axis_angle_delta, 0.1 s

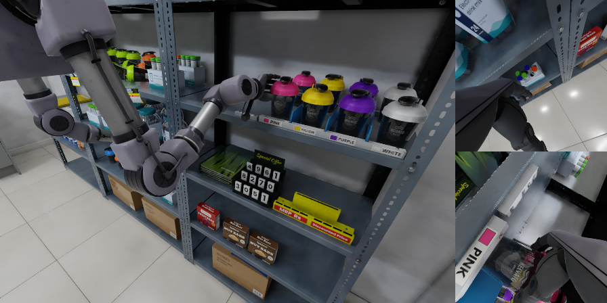R 570 -409 1342, 72 -67 -16, 68 73 0, 78, tips 15 1 125, 24 91 126, 5 98 125, -15 95 122, -37 91 108. L 330 263 858, -50 0 -87, -85 -18 49, 96, tips 15 12 123, 26 -105 124, 5 -106 125, -16 -106 122, -40 -102 103. Base. Camera -136 -672 1529, 71 49 -50, 58 -81 3

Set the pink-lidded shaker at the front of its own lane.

right position: -0.1 0.0 -0.7; rotation: -0.38 0.60 0.71 0.7; gripper: 6.3; thumb: 0.1 3.4 -0.1; index: -0.1 -1.6 0.1; middle: 0.0 -1.4 0.0; ring: 0.1 -0.8 0.1; little: 0.0 0.0 0.0
left position: 0.0 0.0 0.0
base: 0.0 0.0 0.0
